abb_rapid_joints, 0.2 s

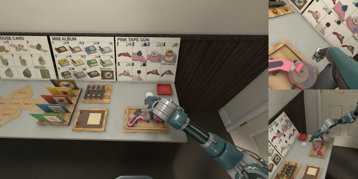R joints 18 39 -45 121 15 -75 46, 455 -85 72, 0 1 -100, 99 17 0, 87, tips 15 -4 125, 23 97 126, 6 98 125, -10 40 66, -22 39 59. Torso joints 751. Base. Head 0 52. Camera 128 -4 685, 62 0 -79, 0 -100 0
MoveAbsJ [18.4,38.7,-45.4,121.0,14.9,-75.4,45.8], vmax, fine, tool0;
g_MoveTo 86.6;
Set_thumb [14.7,-4.3,124.7];
Set_index [23.4,97.2,125.6];
Set_middle [6.2,97.5,125.3];
Set_ring [-9.9,40.3,65.9];
Set_little [-21.7,38.9,59.4];
Set_torso [750.5];
Set_base [0.0,0.0,0.0];
Set_head [0.0,51.9];

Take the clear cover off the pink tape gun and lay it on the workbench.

MoveAbsJ [17.7,38.2,-46.2,118.4,14.1,-73.0,45.1], vmax, fine, tool0;
Set_thumb [14.7,-4.2,124.7];
Set_index [23.3,97.3,125.6];
Set_middle [6.6,98.2,125.3];
Set_ring [-10.0,40.1,65.3];
Set_little [-21.5,38.9,59.4];
Set_base [0.1,0.1,0.0];
